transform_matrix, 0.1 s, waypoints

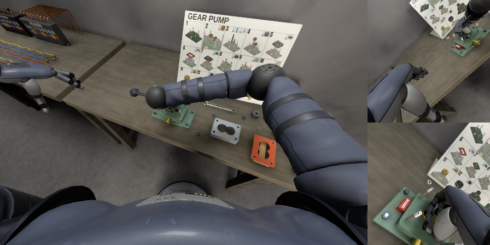R 510 75 912, 5 -2 -100, 96 -26 6, 0, tips 18 38 106, 19 52 108, 7 43 74, -10 40 66, -21 39 60. L 400 399 1093, 0 0 -100, -87 50 0, 96, tips 15 12 123, 21 -106 124, 4 -106 125, -13 -107 122, -28 -104 102. Base. Head 1 58. Camera 119 2 1406, 52 1 -85, 2 -100 0
right matrix: 0.264 0.963 0.052 0.510 0.964 -0.264 -0.020 0.075 -0.006 0.055 -0.998 0.912; gripper: 0.000; thumb: 0.018 0.038 0.106; index: 0.019 0.052 0.108; middle: 0.007 0.043 0.074; ring: -0.010 0.040 0.066; little: -0.021 0.039 0.060
left matrix: -0.497 -0.868 0.002 0.400 -0.868 0.497 -0.003 0.399 0.002 -0.003 -1.000 1.093; gripper: 0.096; thumb: 0.015 0.012 0.123; index: 0.021 -0.106 0.124; middle: 0.004 -0.106 0.125; ring: -0.013 -0.107 0.122; little: -0.028 -0.104 0.102
base: 0.000 0.000 0.000
head: 0.023 1.019

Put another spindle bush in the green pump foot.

right matrix: 0.264 0.963 0.047 0.510 0.964 -0.263 -0.028 0.075 -0.014 0.053 -0.999 0.911; thumb: 0.018 0.041 0.106; index: 0.019 0.051 0.107; middle: 0.007 0.044 0.074; little: -0.021 0.039 0.059
left matrix: -0.497 -0.868 0.002 0.400 -0.868 0.497 -0.003 0.399 0.002 -0.003 -1.000 1.094
